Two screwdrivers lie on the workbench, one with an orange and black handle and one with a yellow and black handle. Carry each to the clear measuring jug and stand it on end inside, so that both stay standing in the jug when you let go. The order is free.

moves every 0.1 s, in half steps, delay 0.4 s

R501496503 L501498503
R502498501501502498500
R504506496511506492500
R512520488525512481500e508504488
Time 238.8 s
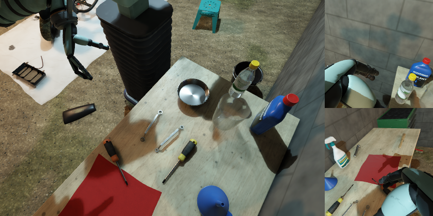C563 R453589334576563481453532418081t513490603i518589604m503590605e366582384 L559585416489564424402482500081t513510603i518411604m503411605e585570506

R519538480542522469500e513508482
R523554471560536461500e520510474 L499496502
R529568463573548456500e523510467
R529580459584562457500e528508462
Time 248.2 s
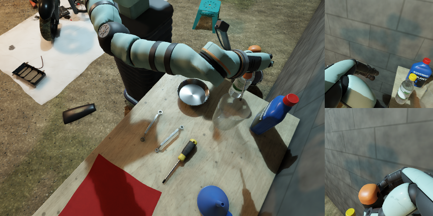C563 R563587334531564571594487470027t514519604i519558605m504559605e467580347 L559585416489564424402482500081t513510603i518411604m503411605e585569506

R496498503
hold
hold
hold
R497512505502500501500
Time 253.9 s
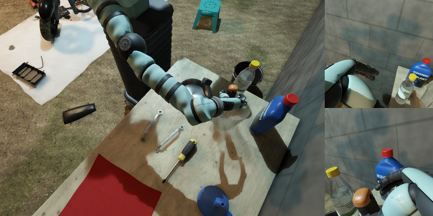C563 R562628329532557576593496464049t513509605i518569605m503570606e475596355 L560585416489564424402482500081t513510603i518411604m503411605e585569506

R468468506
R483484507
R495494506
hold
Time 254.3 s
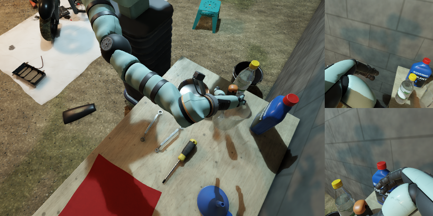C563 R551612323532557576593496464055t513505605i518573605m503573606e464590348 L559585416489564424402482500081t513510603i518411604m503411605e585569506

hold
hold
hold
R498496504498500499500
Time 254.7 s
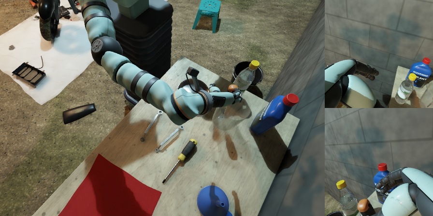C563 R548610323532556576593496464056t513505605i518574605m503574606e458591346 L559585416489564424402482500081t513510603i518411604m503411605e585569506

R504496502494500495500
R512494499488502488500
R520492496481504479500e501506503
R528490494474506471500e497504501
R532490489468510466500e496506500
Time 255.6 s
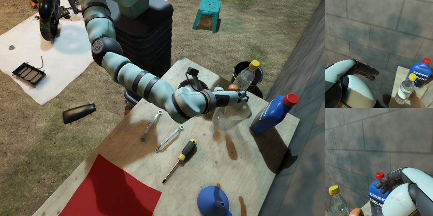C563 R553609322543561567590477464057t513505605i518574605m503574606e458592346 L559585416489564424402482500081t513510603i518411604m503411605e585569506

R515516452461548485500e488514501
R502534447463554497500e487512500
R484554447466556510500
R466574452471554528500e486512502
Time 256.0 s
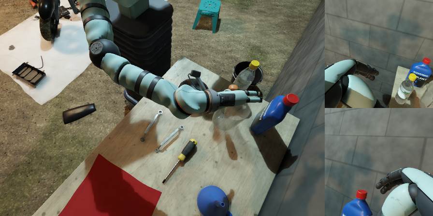C563 R562608315568562538573443462057t513505605i518574605m503574606e455593346 L559585416489564424402482500081t513510603i518411604m503411605e585569506

R450590462475552541500e488508501
R433602473480546553500e488508501
R422602486487538558500e488508501
R420596500492530561500e493506501
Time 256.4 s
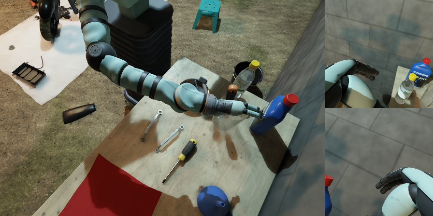C563 R563616301576565492555429456057t513505605i518574605m503574606e451596346 L559585416489564424402482500081t513510603i518411604m503411605e585569506

R420588509497522561500e496506500
R426572514498516557500e497504501
R437552518501510547500
R454534515501506534500
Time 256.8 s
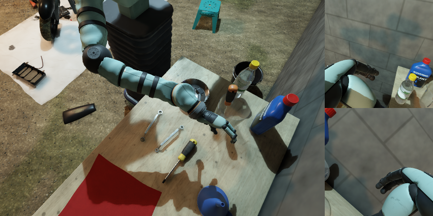C563 R549638293540582460562443446057t513505605i518574605m503574606e448598346 L559585416489564424402482500081t513510603i518411604m503411605e585569506

R471518510501504521500
R487504507
R498498504501500503500
hold
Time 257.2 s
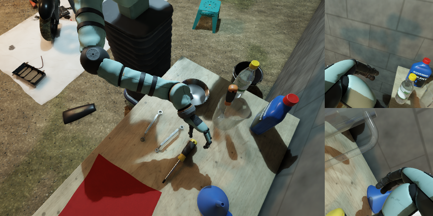C563 R531655295499590455573470438057t513505605i518574605m503574606e445599346 L559585416489564424402482500081t513510603i518411604m503411605e585569506

R499496502
hold
hold
hold
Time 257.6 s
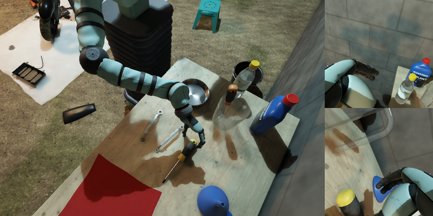C563 R527658296490589456575477437057t513505605i518574605m503574606e445599346 L559585416489564424402482500081t513510603i518411604m503411605e585569506

R502496501
hold
R499496502
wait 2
R497518501
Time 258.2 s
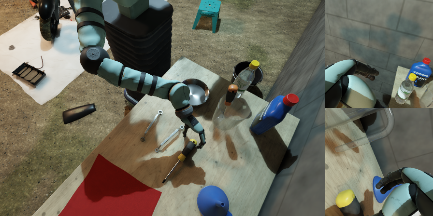C563 R528658296490589456575478437057t513505605i518574605m503574606e446599346 L559585416489564424402482500081t513510603i518411604m503411605e585569506

R496540498t500502500i500498500m500497500
R495548493t500504500i500496500m500495500
R495546488i500496500m500495500
R496534489t500504500i500495500m500495500
R496518494t499504500i500495500m500495500
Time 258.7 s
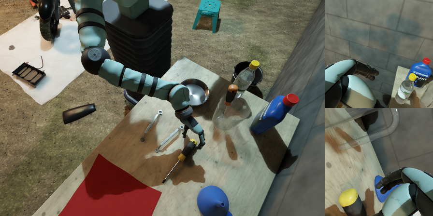C563 R527661296490589456575478437057t513505605i518574605m503574606e446600347 L559585416489564424402482500081t513510603i518411604m503411605e585569506

R498506499t499504500i500495500m500495500
Rt500504500i500495500m500494500
Rt500504500i500495500m500494500
Rt500504500i500495500m500494500
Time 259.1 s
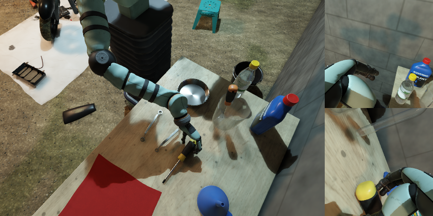C563 R527671293490589456575478437047t513509605i518569605m503568606e449605349 L559585416489564424402482500081t513510603i518411604m503411605e585569506

Rt500504500i500494500m500494500
Rt500505500i500494500m500494500
Rt501500500i500494500m500499500
Ri500494500m500500499
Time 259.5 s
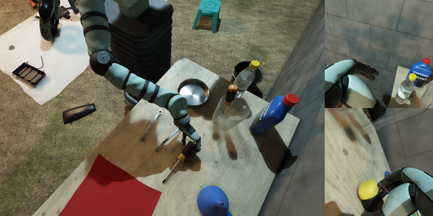C563 R527672293490589456575478437036t513513605i518563605m503561606e450606350 L559585416489564424402482500081t513510603i518411604m503411605e585569506

Rt501507499i500497499m500496499
Rt501518496i500492497m500493498
Rt502525494i499488496m500491498
Rm500492497
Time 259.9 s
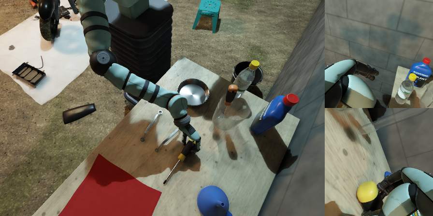C563 R527672293490589456575478437031t513514605i518557606m503558606e450606350 L559585416489564424402482500081t513510603i518411604m503411605e585569506

Ri499487496m501491497
Rm501490497
hold
hold
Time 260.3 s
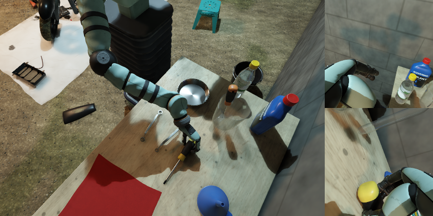C563 R527672293490589456575478437028t513517604i518556605m503558606e450606350 L559585416489564424402482500081t513510603i518411604m503411605e585569506

R499472502
R501442503
R503416504507502495500
R506396505515502487500t501525493i500486495m500490496e477440475
R511388505523504485500t501526492i500485495
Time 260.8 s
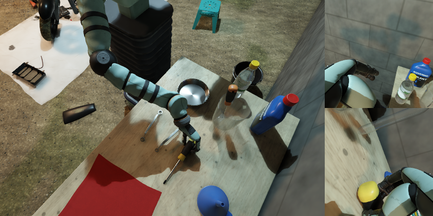C563 R527671293490589456575478437027t513517605i517556605m503557606e450606350 L559585416489564424402482500081t513510603i518411604m503411605e585569506

R516388508529506481500
R520390510530506479500i499486495m501490496
R525390512530506479500
R530392515530506479500
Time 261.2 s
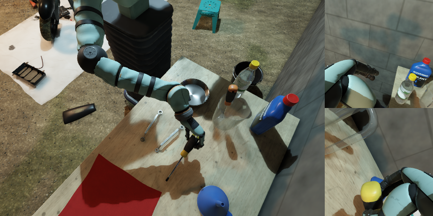C563 R528652294495593463572478435027t513517605i518555605m503557606e445597345 L559585416489564424402482500081t513510603i518411604m503411605e585569506

R534394517530504479500
R538398519529504478500
R541400520529506478500t500525492
R547406523530506479500
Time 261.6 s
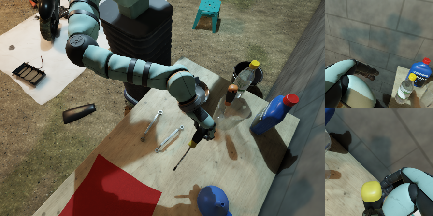C563 R534629296509599486566483427027t513517605i518555605m503557606e443585342 L559585416489564424402482500081t513510603i518411604m503411605e585569506

R552410526530506479500
R558416531528506480500
R564424534528506480500
R573436538529506478500
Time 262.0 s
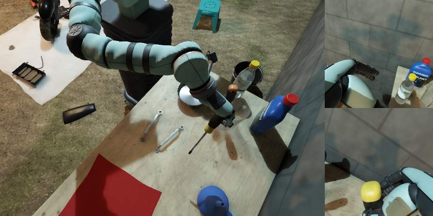C563 R543607301525597508561491421027t513517604i518556605m504557606e448578342 L559585416489564424402482500081t513510603i518411604m503411605e585569506

R578452541527506478500
R581474543527506478500
R576496540528506480500
R556506530522506482500
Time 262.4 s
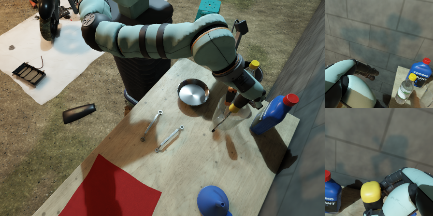C563 R558590308540587528557501418027t512517604i518555605m504557606e460572344 L559585416489564424402482500081t513510603i518411604m503411605e585569506

R533512519515504487500
R513508509508502493500t502525493m500488495
hold
hold
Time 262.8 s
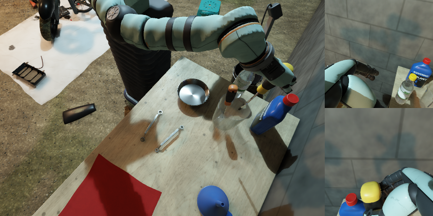C563 R576585317554572544554511417027t512517604i518555605m504558606e474571350 L560585416489564424402482500081t513510603i518411604m503411605e585569506

hold
hold
hold
hold
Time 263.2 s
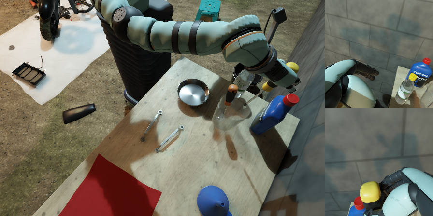C563 R579587318557567547553513416027t512517604i518555605m503557606e478573352 L559585416489564424402482500081t513510603i518411604m503411605e585569506

R496498504
hold
hold
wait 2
R498518508e499504497
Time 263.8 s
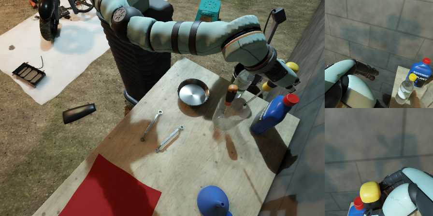C563 R579587318557567547553512416027t512517604i518555605m503557606e477573352 L560585416489564424402482500081t513510603i518411604m503411605e585569506

R498544513
R498564513501502503500
R497580510
R497588510
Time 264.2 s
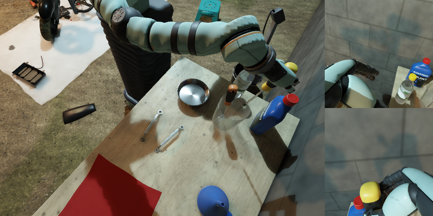C563 R579588319557567547553512416027t512517604i518555605m503557606e477573352 L559585416489564424402482500081t513510603i518411604m503411605e585569506

R498588508502500501500
R497584505503502504500
R496580504
R495566506
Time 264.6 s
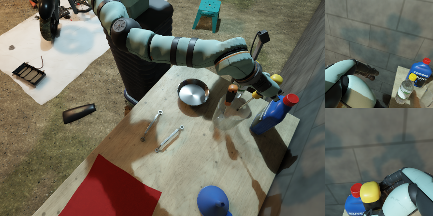C563 R579604321557568546552514416027t512517604i518555605m503557606e475580351 L559585416489564424402482500081t513510603i518411604m503411605e585569506

R496550504
R496534503
R496520503
hold
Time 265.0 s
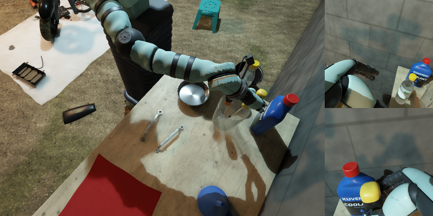C563 R579624321556568547552516416027t512517604i518555605m503557606e475590353 L560585416489564424402482500081t513510603i518411604m503411605e585569506

hold
hold
R496496503
Rt501519495i500490497m501491496
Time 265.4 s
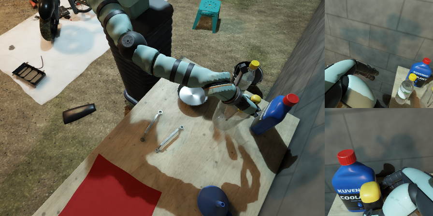C563 R579631321556568547552516416027t512517604i518555605m503557606e476594355 L559585416489564424402482500081t513510603i518411604m503411605e585569506

Rt500507499i500497499m500497499
R498496504t500499500i500501500m500501500
Rt500499500i500501500m500501500
Rt500499500i500502500m500502500
Rt500498500i500502500m500502500
Rt500495500i500507500m500507500
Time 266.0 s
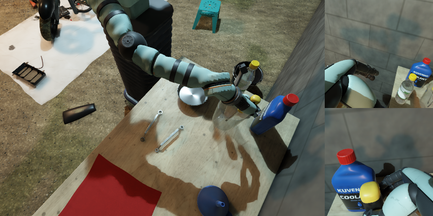C563 R579631321556568547551515416028t512516604i518556605m503557605e476594355 L559585416489564424402482500081t513510603i518411604m503411605e585569506

Rt501491500i500512500m500511500
Rt501491500i500514500m500513500
Rt501494500
hold
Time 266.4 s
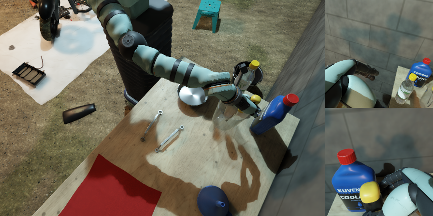C563 R579631321556568547551515416033t512514605i518559605m503560606e476594355 L559585416489564424402482500081t513510603i518411604m503411605e585569506

hold
hold
hold
hold
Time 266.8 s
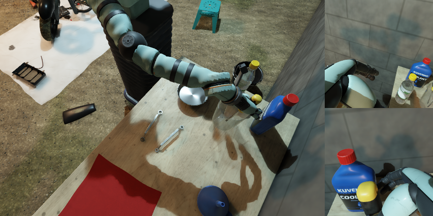C563 R579631321556568547551515416055t513505605i518572605m503573606e476594355 L559585416489564424402482500081t513510603i518411604m503411605e585569506

hold
hold
hold
Rt500501500
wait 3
R495494502
R488482496
R476466490
R458444486
R440426486t500497500i500503500m501502499
R427422495t500491500i500509500m501508499e421468461
R421428506t500486500i500514500m501513500e414466466
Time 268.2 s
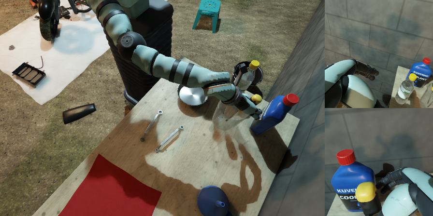C563 R578630321556568547551515416056t513505605i518573605m503574606e475594354 L560585416489564424402482500081t513510603i518411604m503411605e585569506

R420438516t500487498i500513499m500513500
R424448523i500507499
R443464521t500497499
R463480515
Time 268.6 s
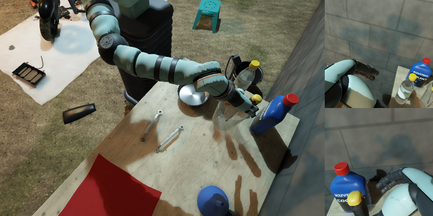C563 R566616318557568546551515415062t513502605i518577605m503576605e460588346 L560585416489564424402482500081t513510603i518411604m503411605e585569506

R482490509m500501500
hold
hold
hold
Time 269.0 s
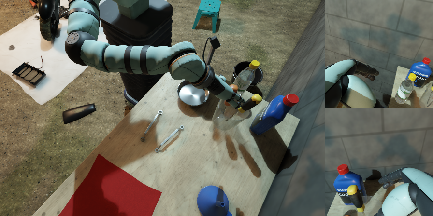C563 R551606321557568546551515415081t513490603i518589604m504589605e443583342 L559585416489564424402482500081t513510603i518411604m503411605e585569506

hold
hold
hold
R498496504
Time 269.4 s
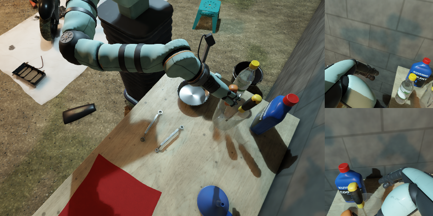C563 R548605322556568547551515416081t513489603i518589604m504590605e440582342 L559585416489564424402482500081t513510603i518411604m503411605e585569506

hold
hold
hold
hold
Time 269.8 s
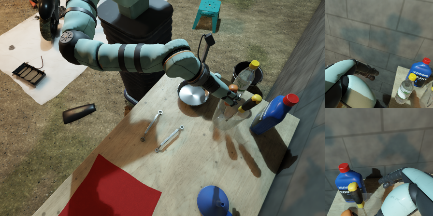C563 R548605322556568547551515416081t513489603i518589604m504590605e440582342 L559585416489564424402482500081t513510603i518411604m503411605e585569506

hold
hold
hold
hold
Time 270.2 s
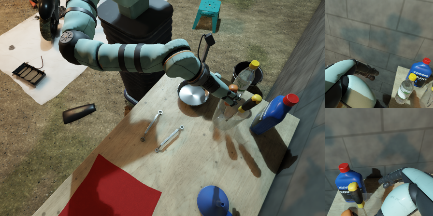C563 R548605322556568547551515416081t513489603i518589604m504590605e440582342 L559585416489564424402482500081t513510603i518411604m503411605e585569506

hold
hold
hold
hold
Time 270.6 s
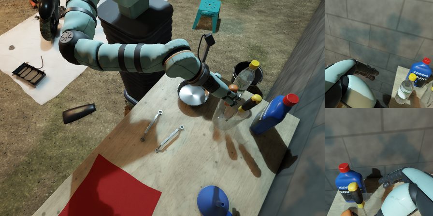C563 R548605322556568547551515416081t513489603i518589604m504590605e440582342 L559585416489564424402482500081t513510603i518411604m503411605e585569506

done
